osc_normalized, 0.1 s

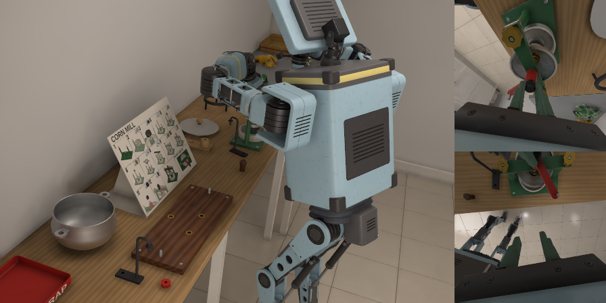R 361 -180 282, 0 0 -100, 62 -79 0, 38. L 514 -120 201, -2 -48 -88, 100 -4 0, 20. Base. Camera -941 1368 1020, 65 -60 -47, -64 -76 10

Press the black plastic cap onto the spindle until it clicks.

[0.000, 0.000, 0.000, 0.000, 0.000, 0.000, 0.31, 0.000, 0.000, -0.007, 0.000, 0.000, 0.000, 1.00, 0.000, 0.000, 0.000]
